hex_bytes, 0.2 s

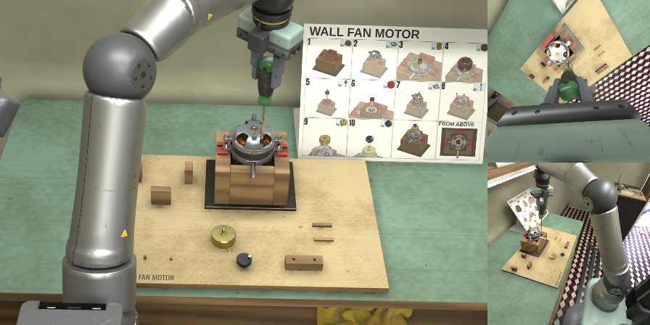R 77 848 1220, 0 100 5, 80 3 -60, 32. Base. Camera 1191, 3 65 76, 100 -4 0

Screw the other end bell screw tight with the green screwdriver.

7957AA7F780A80041FCBD800800800
